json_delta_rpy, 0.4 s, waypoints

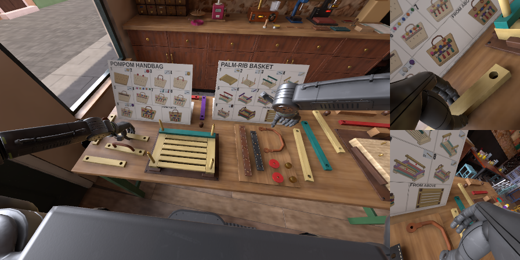R 517 -310 140, 0 0 -100, 51 -86 0, 38, tips 12 14 105, 18 65 106, 3 64 105, -11 65 102, -23 66 91. L 470 377 13, 0 0 -100, -99 13 0, 22, tips 13 -22 105, 18 -56 106, 4 -56 105, -10 -56 103, -24 -52 92. Base. Camera 127 8 569, 59 6 -80, 10 -99 0

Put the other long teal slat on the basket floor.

{"right": {"position": {"x": 7.8, "y": -171.1, "z": -22.5}, "rotation": {"roll": -0.5, "pitch": 0.1, "yaw": -22.0}, "thumb": {"thumb_x": 0.1, "thumb_y": 0.1, "thumb_z": 0.0}, "index": {"index_x": 0.0, "index_y": 0.1, "index_z": 0.0}, "middle": {"middle_x": 0.0, "middle_y": 0.1, "middle_z": 0.0}, "ring": {"ring_x": 0.0, "ring_y": 0.1, "ring_z": 0.0}, "little": {"little_x": 0.1, "little_y": -0.3, "little_z": -0.1}}, "left": {"position": {"x": 0.0, "y": -0.3, "z": 0.1}, "grip": 0.08, "thumb": {"thumb_x": 0.9, "thumb_y": -13.2, "thumb_z": -2.8}, "index": {"index_x": -0.4, "index_y": 8.0, "index_z": -2.0}, "middle": {"middle_x": -0.7, "middle_y": 2.6, "middle_z": -0.9}, "ring": {"ring_x": -0.4, "ring_y": 2.2, "ring_z": -0.4}, "little": {"little_x": 0.1, "little_y": 0.0, "little_z": 0.0}}, "base": {"forward": 0.0, "left": 0.1, "turn_left": 0.0}}
